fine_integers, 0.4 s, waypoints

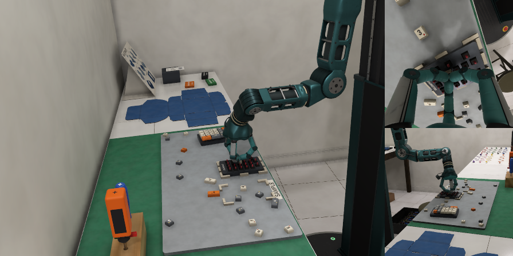R 405 -56 36, 0 0 -100, -36 93 0, 3, tips 0 -10 135, 9 5 135, -8 5 135. Base. Camera 787 1029 663, -19 -90 -39, -96 25 -9
40494,-5562,3563,-5761,30845,-31,269,0,-952,13502,856,494,13520,-825,476,13499,0,0,0

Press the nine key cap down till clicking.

41113,-5310,3639,-6181,30848,-27,775,0,-1344,13935,1055,643,13839,-1123,625,13926,4,0,-1
